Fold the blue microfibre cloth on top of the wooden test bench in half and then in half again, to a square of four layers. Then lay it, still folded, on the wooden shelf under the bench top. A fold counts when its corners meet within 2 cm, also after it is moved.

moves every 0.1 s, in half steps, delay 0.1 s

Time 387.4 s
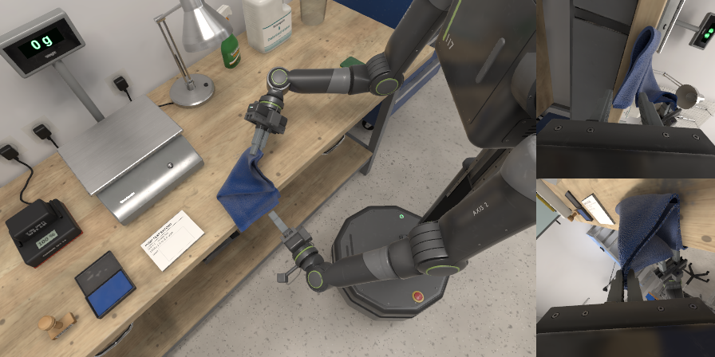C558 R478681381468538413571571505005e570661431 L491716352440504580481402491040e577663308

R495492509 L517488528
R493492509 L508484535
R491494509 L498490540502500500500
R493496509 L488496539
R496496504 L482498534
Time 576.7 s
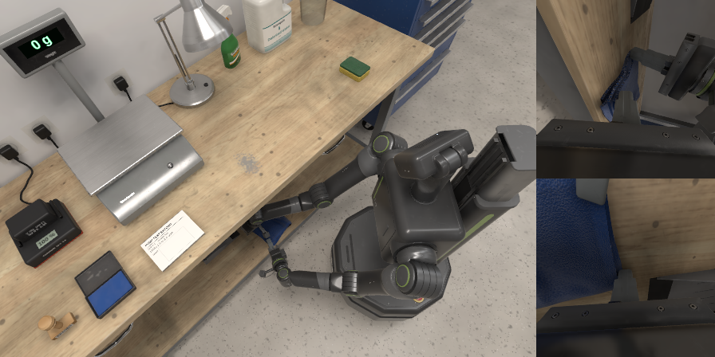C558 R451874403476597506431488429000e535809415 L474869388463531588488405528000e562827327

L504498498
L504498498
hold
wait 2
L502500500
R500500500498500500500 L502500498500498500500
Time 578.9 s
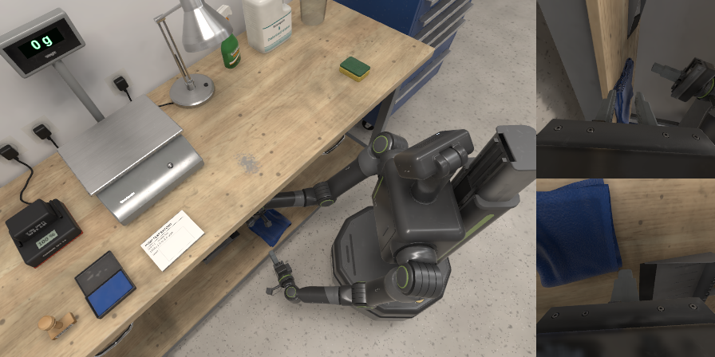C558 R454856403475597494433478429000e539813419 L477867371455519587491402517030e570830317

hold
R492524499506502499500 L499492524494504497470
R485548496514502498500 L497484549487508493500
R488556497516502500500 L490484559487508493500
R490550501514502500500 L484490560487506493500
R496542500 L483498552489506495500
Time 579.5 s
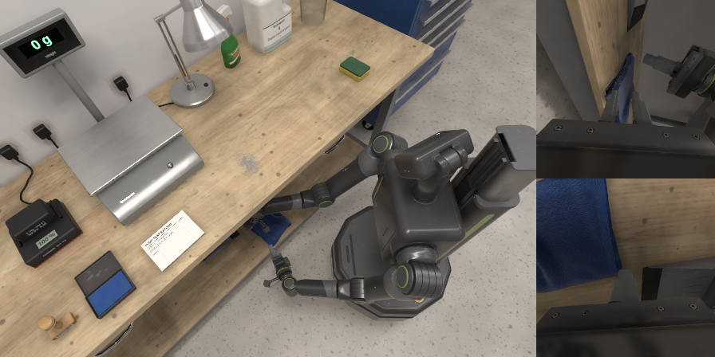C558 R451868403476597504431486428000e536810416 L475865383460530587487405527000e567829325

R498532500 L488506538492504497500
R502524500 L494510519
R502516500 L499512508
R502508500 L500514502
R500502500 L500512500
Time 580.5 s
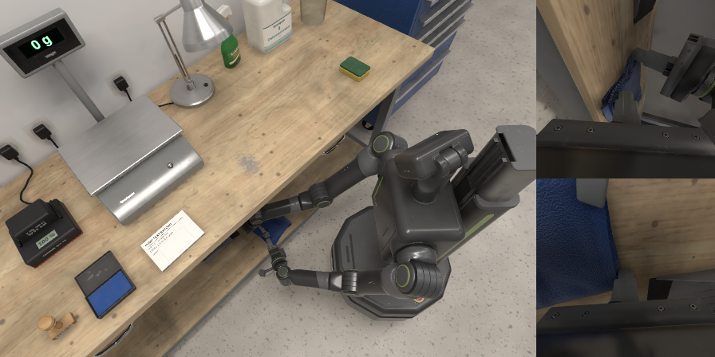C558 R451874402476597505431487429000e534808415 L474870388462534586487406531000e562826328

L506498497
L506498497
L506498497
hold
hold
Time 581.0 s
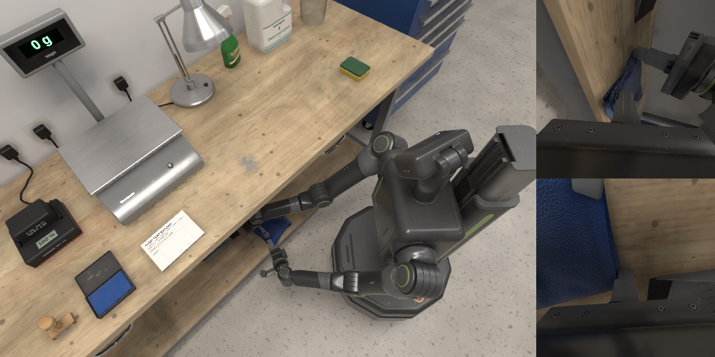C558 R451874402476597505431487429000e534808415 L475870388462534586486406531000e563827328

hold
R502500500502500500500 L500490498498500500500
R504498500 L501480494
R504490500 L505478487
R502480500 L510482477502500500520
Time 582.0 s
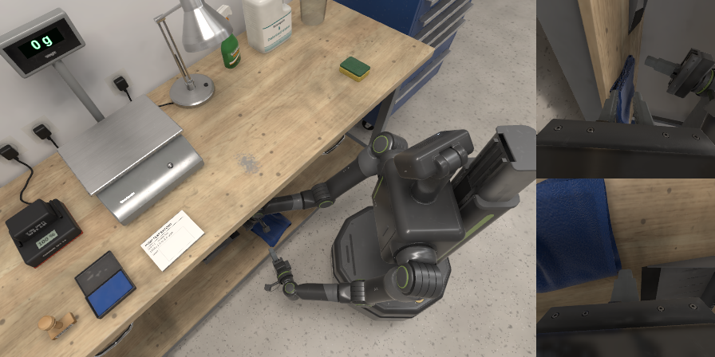C558 R453858402474597496432479429000e539813418 L478867372456521587491402519030e570830318

hold
R500498500500500500500
L500498500
R502498500 L500496500500498498510
L498494500500494486500
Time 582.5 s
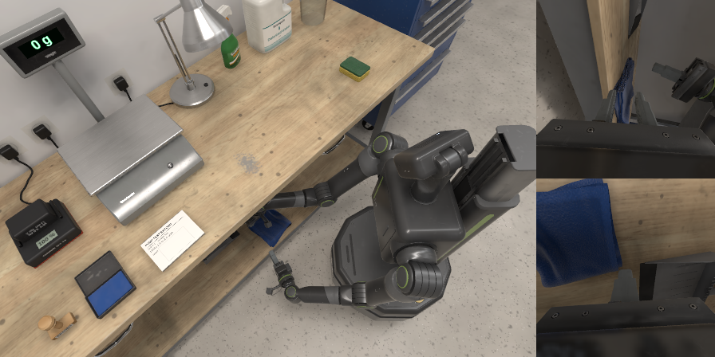C558 R454856403474597495433478429000e539813419 L477867371454521586488402518030e571831318

L498492500499490472500
L498490500498488466500
L496488500498488466500
L496488500498488466500
L496490498498488466500
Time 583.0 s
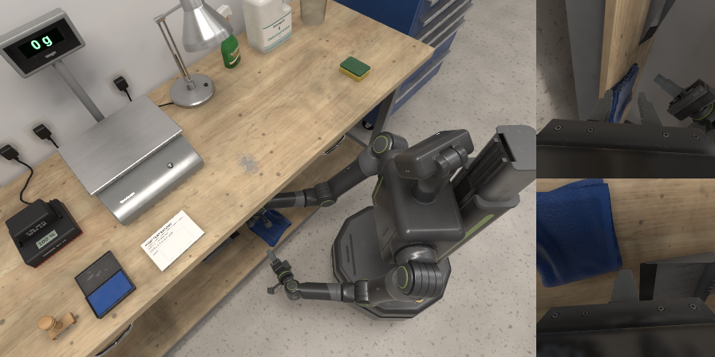C558 R454856403474597495433478429000e539813419 L476865371454537581456411516040e573831320

L498490498498488466500
L496488500498486466500
L496488500498486466500
L496490500499488468500
L498494500500494480500
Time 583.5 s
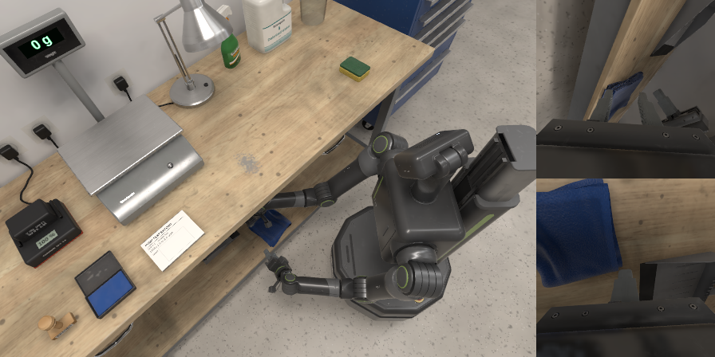C558 R454856403474597495433478429000e539813419 L475863371458551575432428511040e571830323

hold
L502498500500500498500
hold
L500498500
R504498502498500500531 L500498498500500502509
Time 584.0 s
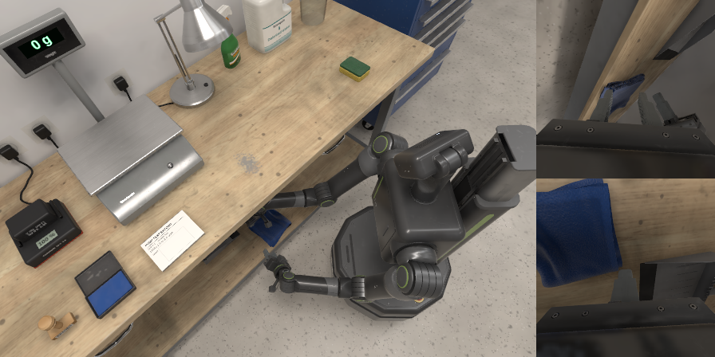C558 R454856403474596494433478429000e539813419 L475862371460553575429431511040e570830323

R515494506496500500500 L500494496500498500500
R529490511494500501540 L501490492500498498518
R548486517490498501540 L498482486499498494500
R567482523488498501540 L498474482499496492512
R579478528486498502538 L498468480499494492500
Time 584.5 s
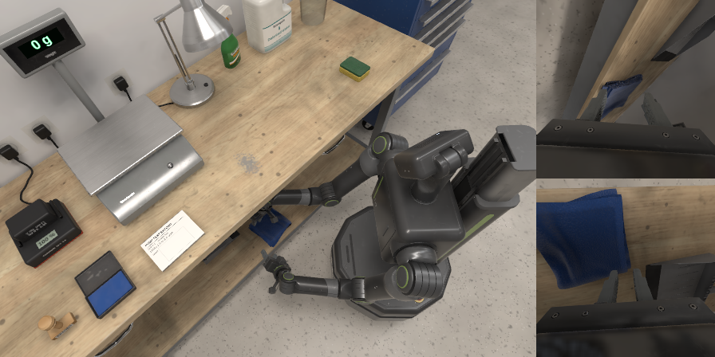C558 R464853406473596487433472431038e549820422 L475859368460555573426433509069e569830321

R588476529484500502532 L498468478501494492500
R590476529482500502500 L495468476501496492500
R585476527484500502500 L495468476499496490500
R569480525486500502500 L496474482499496492500
R550486517490498501500 L499482488500496496500
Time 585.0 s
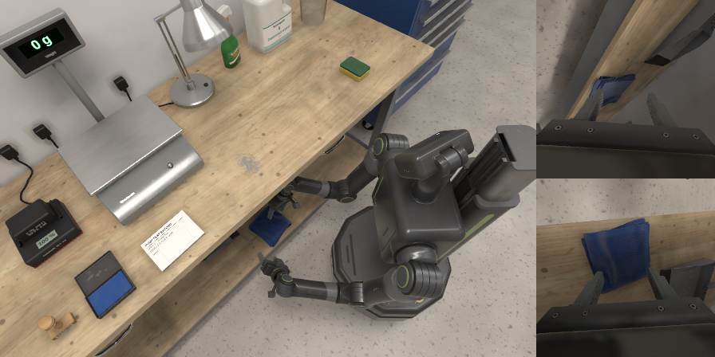C558 R488846414471592473435460436070e567829433 L473850362461558571420440506069e567829317

R527492509 L499490494500498498500
hold
hold
L502498500
hold
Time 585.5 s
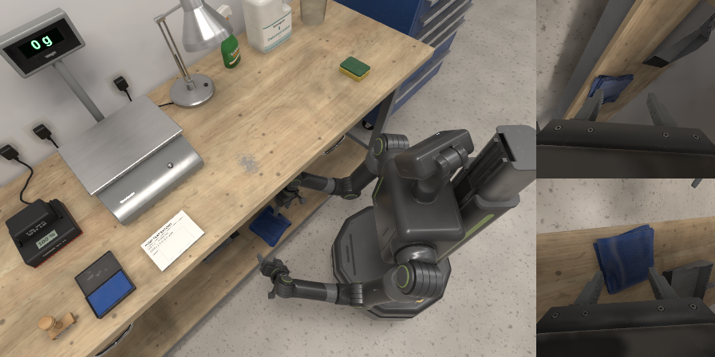C558 R490846415471591472435460436070e570830435 L473849362461559571420440505069e566829317

hold
hold
hold
hold
hold
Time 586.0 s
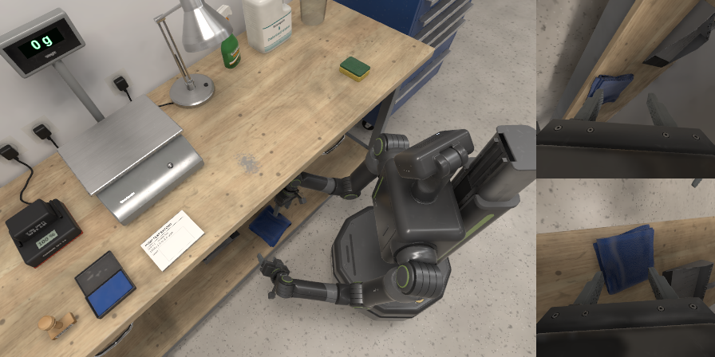C558 R490846415471591472435460436070e570830435 L473849362461559571420440505069e567829317

hold
hold
hold
hold
hold
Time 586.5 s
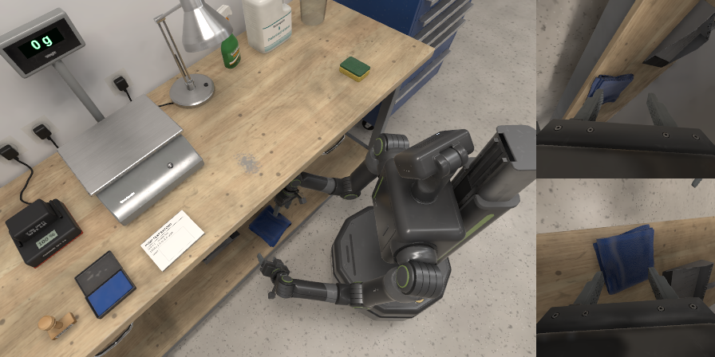C558 R490846415471591472435460436070e570830435 L473849362461559571420440505069e567829317

done
